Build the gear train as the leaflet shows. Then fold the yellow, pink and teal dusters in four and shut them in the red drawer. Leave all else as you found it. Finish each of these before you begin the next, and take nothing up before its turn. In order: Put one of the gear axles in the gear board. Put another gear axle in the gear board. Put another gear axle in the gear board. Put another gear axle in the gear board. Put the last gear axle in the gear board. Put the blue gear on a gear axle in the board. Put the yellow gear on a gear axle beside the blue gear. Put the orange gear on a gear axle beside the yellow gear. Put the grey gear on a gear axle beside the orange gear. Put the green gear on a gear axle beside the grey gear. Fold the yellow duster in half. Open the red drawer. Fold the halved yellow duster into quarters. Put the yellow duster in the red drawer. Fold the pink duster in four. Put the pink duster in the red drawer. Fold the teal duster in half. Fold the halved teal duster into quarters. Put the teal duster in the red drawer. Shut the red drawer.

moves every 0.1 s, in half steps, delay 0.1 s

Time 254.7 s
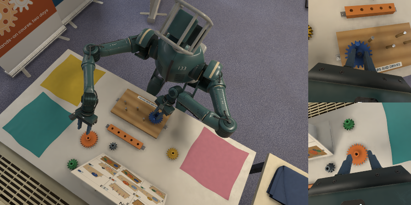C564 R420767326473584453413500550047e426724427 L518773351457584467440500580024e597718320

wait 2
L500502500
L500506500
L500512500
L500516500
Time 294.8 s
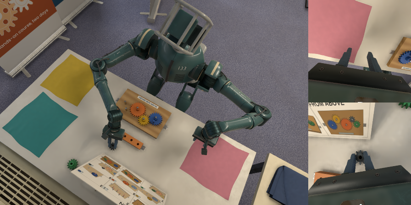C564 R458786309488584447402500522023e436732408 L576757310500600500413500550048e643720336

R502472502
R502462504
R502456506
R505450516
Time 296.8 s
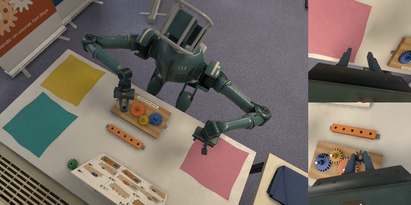C564 R473765360495584446400500508023e421721442 L576757310500600500414500550048e643720336

R507516519
R505510512
R503506508
hold
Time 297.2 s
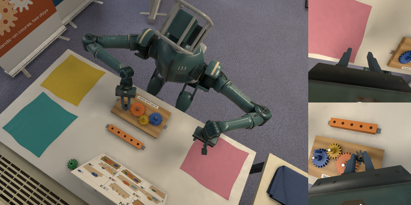C564 R474768364495584446400500508023e421723444 L576757310500600500413500550048e643720336

hold
hold
R500502500
R500504500
R500504500
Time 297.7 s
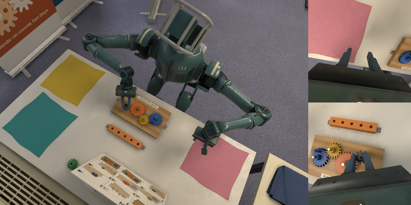C564 R475769365495584446400500508023e421723445 L576757310500600500413500550048e643720336

R502506500
R502508500
R500508500
R500508500
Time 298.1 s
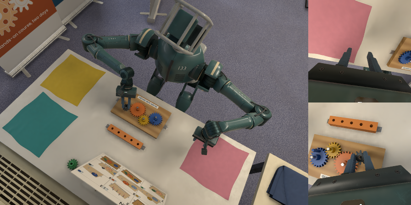C564 R475770365495584446400500508023e421724444 L576757310500600500413500550048e643720336

R500510500
R500510500
R500510500
R500508500
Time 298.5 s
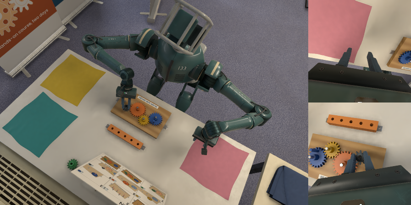C564 R475772365496584446400500508023e421725444 L576757310500600500413500550048e643720336

R500506500
hold
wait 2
R500502500
R500504500
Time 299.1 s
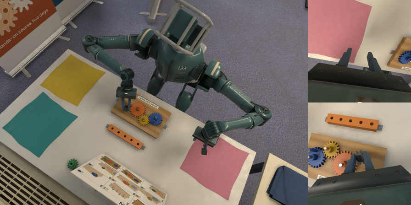C564 R475774365496584446400500508023e421725444 L576757310500600500413500550048e643720336

R500508500
R500512500
R500514500
R500514500
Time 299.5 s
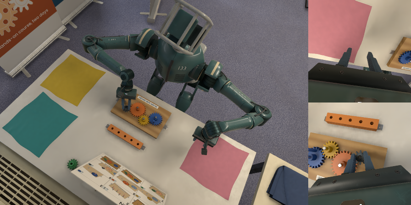C564 R475775365496584446400500508023e421726444 L576757310500600500413500550048e643720336

R500510500
R500506500
R500504500
hold
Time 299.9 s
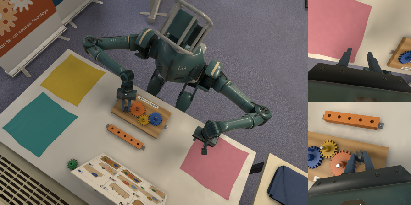C564 R475777365496584446400500508023e421727444 L576757310500600500413500550048e643720336

hold
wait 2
R500502500
R500506500
R500510500
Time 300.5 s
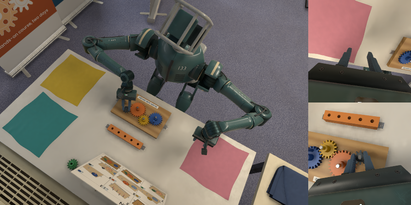C564 R475778365496584446400500508023e421728444 L576757310500600500413500550048e643720336

R500510500
R500510500
R500508500
R500508500
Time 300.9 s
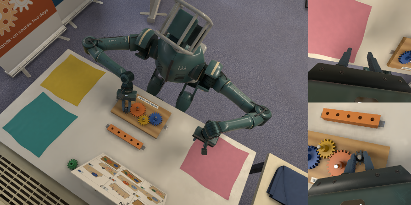C564 R475780365496584446400500508023e421729444 L576757310500600500413500550048e643720336

R500508500
R500510500
hold
hold
R500508500
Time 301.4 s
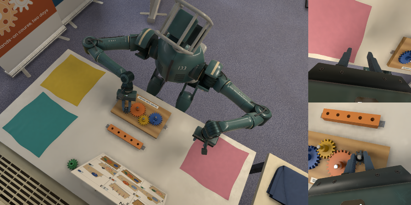C564 R475780365496584446400500508023e421729444 L576757310500600500413500550048e643720336

R500506500
R500504500
R500500500
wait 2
R500500500500500500514
hold
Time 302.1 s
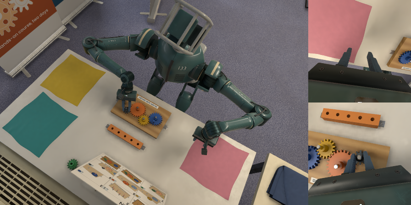C564 R475780364496584446400500508023e421729444 L576757310500600500413500550048e644720336

hold
hold
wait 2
R500496500e500490500
R500490500
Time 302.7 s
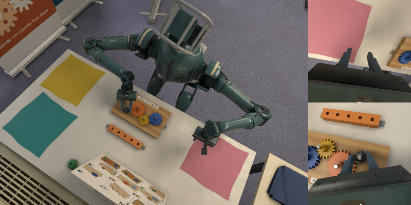C564 R475780365496584446400500508037e421729444 L576757310500600500413500550048e643720336

R500480500
R500474500
R500464500
R498460498
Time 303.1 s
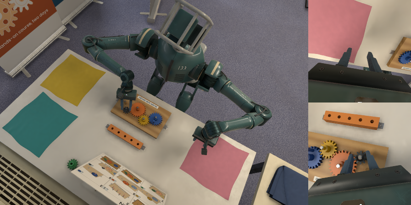C564 R475776365496584446400500508037e421726444 L576757310500600500414500550048e644719336

R491462491
R479468482500502500500
R464478469500504500500
R453486456500506500500
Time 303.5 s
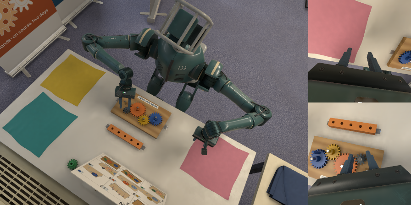C564 R473769363495584446400500509037e421723444 L576757310500600500413500550048e644719336

R444494447500506500500e503494490
R436496443500508500500
R434496441500508500500
R434498441500508500503
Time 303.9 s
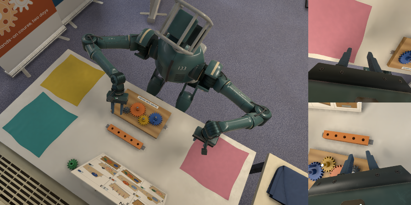C564 R461767352493584447401500513037e421722443 L576757310500600500413500550048e643720336

R434500441498508500500
R434498441498510500500
R434498441500510500500
R434498441500508500500
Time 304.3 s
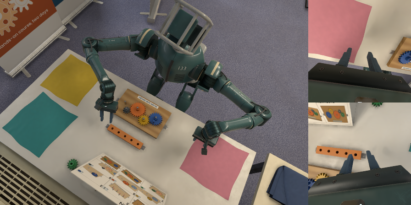C564 R448767339490584447402500520040e422724437 L576757310500600500413500550048e643720336

R434498441498508500500e511498463
R435498439498508500500e516494455
R434498441500508502500
R436498443500508502500
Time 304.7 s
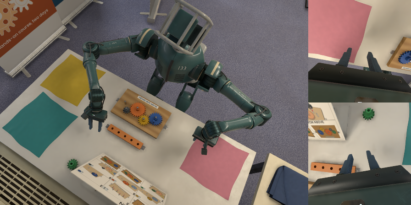C564 R434766326487584448403501525040e425723429 L576757310500600500413500550048e643720336

R444498449498508500500
R453500456498506500500
R468500469500504500500
R479498480
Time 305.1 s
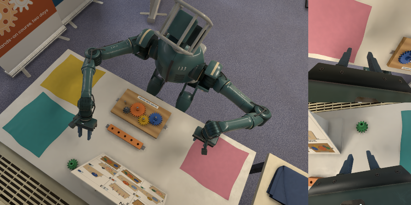C564 R422766315484584449405501530040e429724419 L576757310500600500413500550048e643720336

R491500491500502502500
hold
R500500498
hold
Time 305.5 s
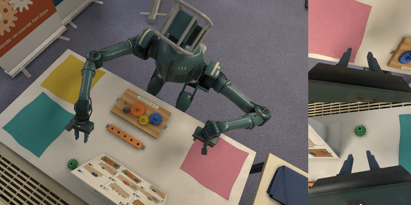C564 R419766313483584449405500532040e431724416 L576757310500600500413500550048e643720336

hold
R500500502
R498500504 B499500501
R494500506500502500500 B499500503
R491500509 B500500505
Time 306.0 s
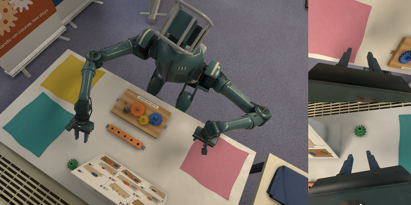C564 R419766313483584449405500532040e431724416 L576757310500600500413500550048e644720336

R489500513500502500500 B501500506
R485500517500504500500 B500500508
R482500521500504500500 B500500511
R480498523500504500500 B500500513
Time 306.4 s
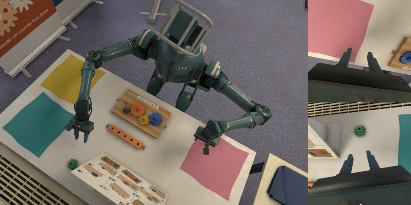C564 R419766313483584449405500532040e430724416 L578757311500600500413500549048e645720338

R476500526500506500500 B500500514
R474500530500508500500 B500500515
R471500534500508500500 B500500517
R469500534500506500500 B500500519
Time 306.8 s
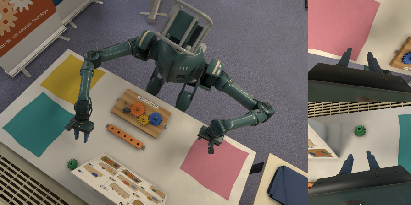C564 R419766313483584449405500532040e428724416 L583757312500600500411500545048e649720342

R467500538500508500500 B500500520
R465500541500508500500 B500500521
R463500543500508500500 B500500522
R463500543500510500500 B500500523
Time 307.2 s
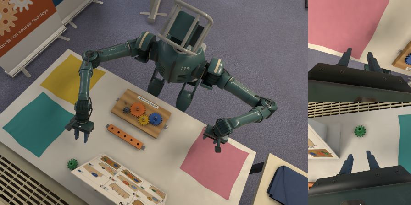C564 R419766313483584449405500532040e425725416 L590757314500600500408500540048e655720347

R461500543500510500500 B500500523
R460500545500510500500 B500500524
R458500547500510500500 B500500525
R458500547500510500500e485496543 B500500525
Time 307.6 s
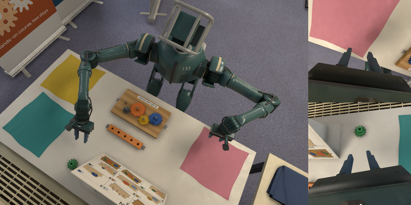C564 R419766313483584449405500532040e423725416 L599757317500600500406500533048e660720355

R458500549502510500500 B500500525
R460500549500510500500 B500500525
R460502547500510500500 B500500525
R460502545500510500500 B500500524
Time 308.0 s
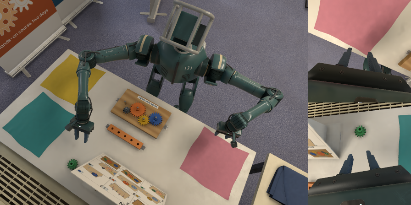C564 R419766313483584449405500532040e421725416 L607757320500600500404500526048e666720363

R460500545502508500500 B500500523
R460500545502508500500 B500500523
R463500543500508498500 B500500523
R465500539500510500500 B500500522
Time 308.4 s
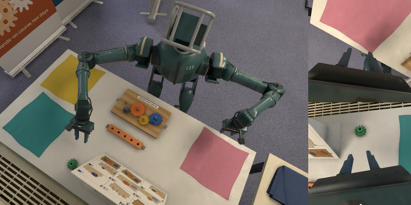C564 R419766313483584449405500531040e420726415 L615757324500600500402500519048e671720371

R467500538500508500500 B500500520
R467500536500508500500 B500500519
R471502534500506500500 B500500517
R474502530500506500500 B500500516
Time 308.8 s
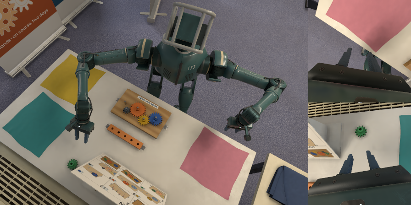C564 R419766312483584449405500531040e419727415 L622757328500600500401500513048e675720378

R476500526500506500500 B500500515
R478500522500506500500 B500500513
R482500521 B500500511
R484500519502504500500 B500500509
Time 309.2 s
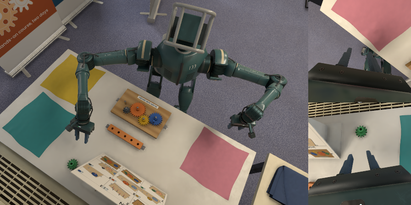C564 R420766312483584448405500531040e419728415 L627757332500600500400500509048e677720384

R487500513 B500500507
R491500507500502500500 B500500505
R496500506 B500500503
R498500504
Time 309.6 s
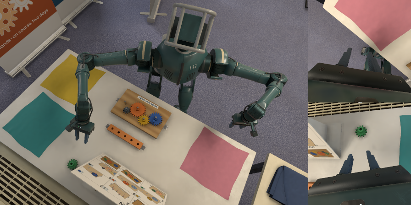C564 R420766312483584449405500531040e419728414 L629757333500600500400500507048e679720386

hold
hold
hold
R497502492
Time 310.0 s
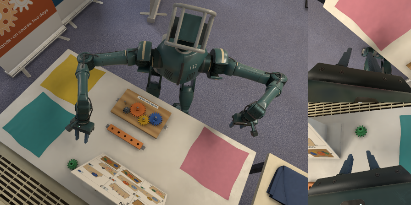C564 R419766312483584449405500531040e419728415 L629757333500600500400500507048e679720387

R491504483
R484506469
R477508456
R471512440
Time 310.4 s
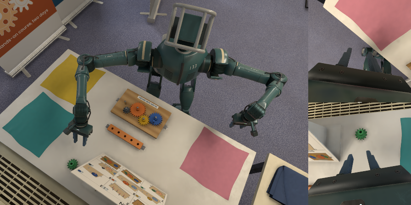C564 R417767307483584449405500531040e419728411 L629757333500600500400500507048e679720386

R465514431
R465516431500502500500
R467518435
R472522446
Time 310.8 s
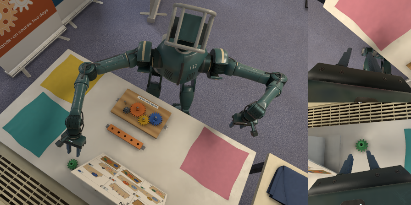C564 R410770293483585449405500532040e424728398 L629757333500600500400500507048e679720387

R475524456
R482524471
R488522479
R493516487
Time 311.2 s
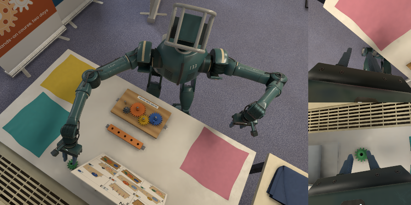C564 R406775285483584449405500532040e429730388 L629757333500600500400500507048e679720387

R495512492
hold
hold
hold
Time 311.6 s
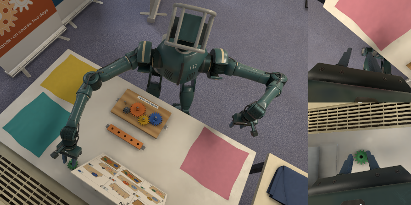C564 R405777284483584449405500532040e431731385 L629757333500600500400500507048e679720387

hold
R500502500
R500506500
R498512500
R498518500
R498522500
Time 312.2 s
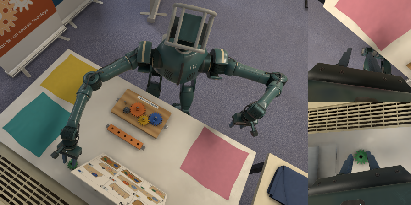C564 R405778284483584449405500532040e431731385 L629757333500600500400500507048e679720387

R498524500
R498522500
R500520500
R500516500
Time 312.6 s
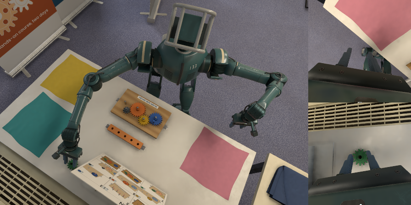C564 R404783284483584449405500532040e431733385 L629757333500600500400500507048e679720387

R500510500
hold
hold
hold
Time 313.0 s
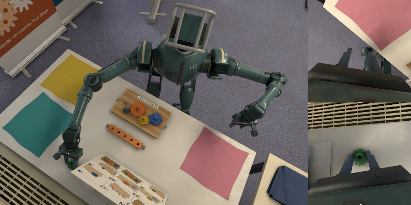C564 R404785284483584449405500532040e431734385 L629757333500600500400500507048e679720387

R500500500500500500460
hold
hold
hold
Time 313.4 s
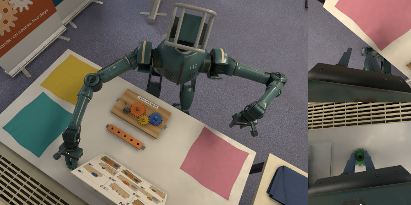C564 R404785284483584449405500532025e431734385 L629757333500600500400500507048e679720387

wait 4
R500496500
R500490500
R500480500
R502470500
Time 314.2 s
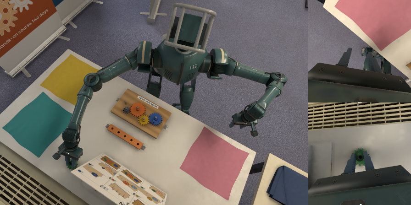C564 R404784284483584449405500532024e431734385 L629757333500600500400500507048e679720387

R504462504
R505456510
R512448521
R520446532
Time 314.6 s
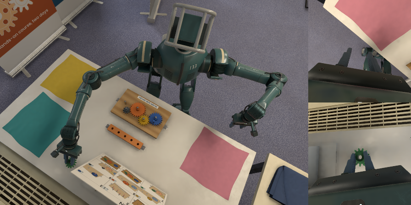C564 R405776285483584449405500532024e430731386 L629757333500600500400500507048e679720386

R527448544
R534456553500498500500e471480558
R542466559
R545478566500496498500
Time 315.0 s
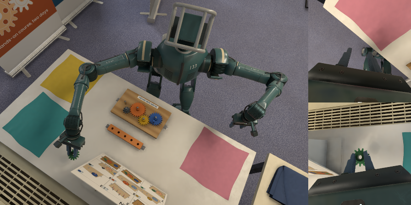C564 R411765295482584448405499531024e424727396 L629757333500600500400500507048e679719387

R549490570500496498500
R551496570500496500500
R553500572502496500500
R553502572502494498500
